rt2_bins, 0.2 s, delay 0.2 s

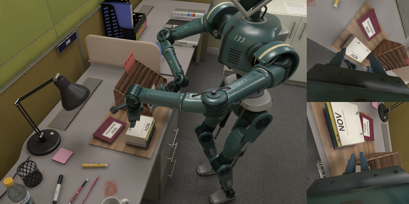R 462 -75 133, 71 -6 -70, 63 -39 67, 13. L 606 76 229, 8 -34 -94, -3 -94 33, 70. Base. Camera 703 883 1047, -18 -72 -67, -96 26 -2

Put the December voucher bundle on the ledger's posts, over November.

0 126 111 131 143 153 129 224 128 128 128 128 128 128 93 128 128 128
